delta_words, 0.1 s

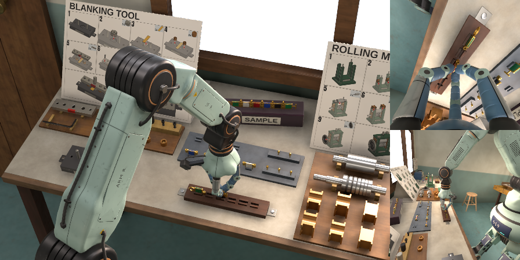R 1 1325 1036, -2 100 -5, 30 5 95, 0, tips 0 -10 146, 6 5 144, -5 4 145. Camera 2171, -4 73 69, 100 5 0

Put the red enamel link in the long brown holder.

R down 5 near 1 open 3t500515492i485490489m514487489
